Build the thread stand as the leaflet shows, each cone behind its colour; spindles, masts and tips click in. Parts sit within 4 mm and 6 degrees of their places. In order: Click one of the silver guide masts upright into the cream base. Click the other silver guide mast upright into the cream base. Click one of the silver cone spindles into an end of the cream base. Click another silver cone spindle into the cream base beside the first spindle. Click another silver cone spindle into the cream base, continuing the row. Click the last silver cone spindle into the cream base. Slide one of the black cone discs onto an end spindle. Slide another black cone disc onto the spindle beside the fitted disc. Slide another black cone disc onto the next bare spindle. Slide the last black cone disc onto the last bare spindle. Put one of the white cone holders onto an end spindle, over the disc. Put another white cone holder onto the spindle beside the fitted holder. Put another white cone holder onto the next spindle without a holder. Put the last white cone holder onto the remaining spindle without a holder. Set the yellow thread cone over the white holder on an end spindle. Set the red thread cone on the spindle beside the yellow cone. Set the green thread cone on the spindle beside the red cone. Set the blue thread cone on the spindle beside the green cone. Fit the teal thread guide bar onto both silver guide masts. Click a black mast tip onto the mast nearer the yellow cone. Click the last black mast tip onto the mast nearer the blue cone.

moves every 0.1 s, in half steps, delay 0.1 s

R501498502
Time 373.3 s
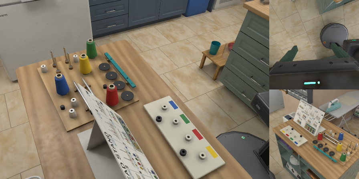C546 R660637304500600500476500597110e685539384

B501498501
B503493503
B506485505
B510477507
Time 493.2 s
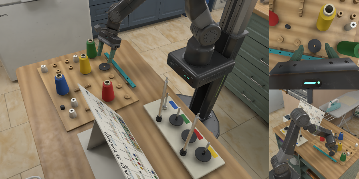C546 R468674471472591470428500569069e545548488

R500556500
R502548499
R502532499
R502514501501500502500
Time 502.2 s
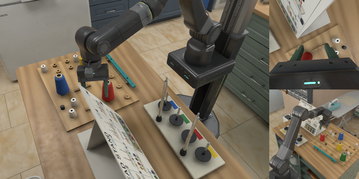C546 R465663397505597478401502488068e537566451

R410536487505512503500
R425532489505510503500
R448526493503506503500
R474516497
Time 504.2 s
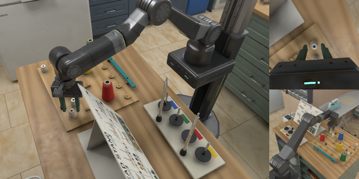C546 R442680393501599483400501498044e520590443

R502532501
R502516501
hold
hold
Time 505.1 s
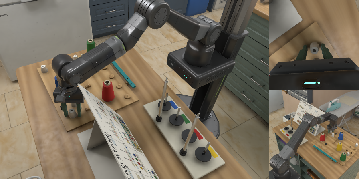C546 R442687393500599483400500498034e519592442

R500498500
hold
R501488502
R502470501
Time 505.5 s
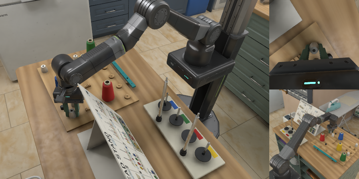C546 R442687393500599483400500498029e519593442

R504444501
R508420500500502500500
R514402498
R524396498499504498500
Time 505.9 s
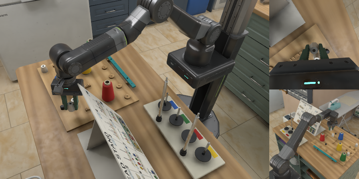C546 R443673393500599483400500499029e521587443

R534398495499506498500
R543402490500506500500
R553408488500508500500
R563416487500508500500
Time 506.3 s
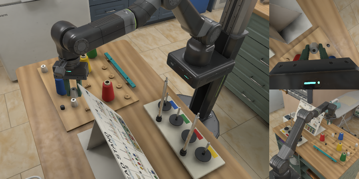C546 R451651391499599483400500504029e529576446

R572424484500510500500
R580434482500512500500
R588444480500514500500
R594454479500514500500
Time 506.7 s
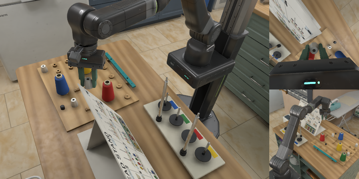C546 R467635387497598483401499512029e542564449

R597464476499514498500
R599474475499516498500
R601482475500516500500
R603486476500516500500
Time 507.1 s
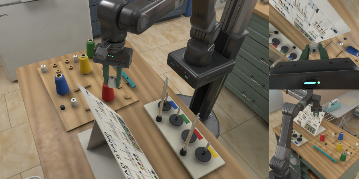C546 R488628381496598483403500524029e557554452

R603494476500516500500
R601500475500516500500
R600506473499516498500
R600510473499516498500
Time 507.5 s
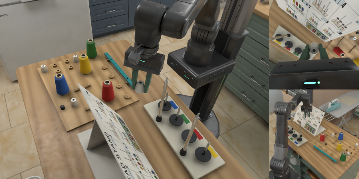C546 R511628375493599484407499536029e570549455

R600514473500516500500
R600518473500514500500
R598522471498516501500
R596526472498516501500
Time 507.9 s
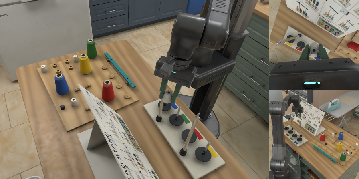C546 R533632368491599485412499547029e579547455

R594530472499516498500
R594536470499516498500
R591542467500516500500
R586546464500516500500
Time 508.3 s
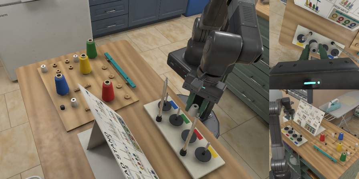C546 R554639361489599487419499558029e587548451

R574554461498516499500
R559564459498514499500
R536560463500512500500
R505544472
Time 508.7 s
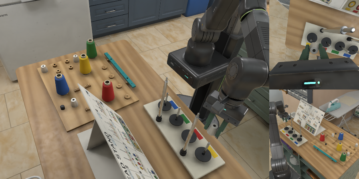C546 R569652351488599488426499567029e593553441

R490522486
R491508498
hold
R501498502
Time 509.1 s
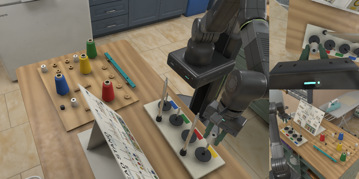C546 R568657348488599488427499568029e593557436

hold
R501502502
R501512502498502499500
R501518502
R499518502499500498500
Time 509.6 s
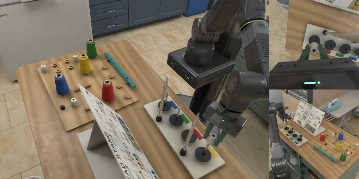C546 R568659348488598487427500569029e593557435

R499524502
R501536502
R501548502
R501554502
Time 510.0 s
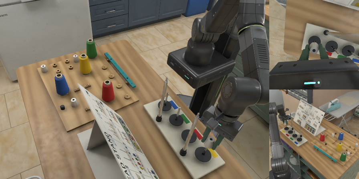C546 R568665348489599487427501569029e593559433

R501554502
R501544502
R501532502
R501520502
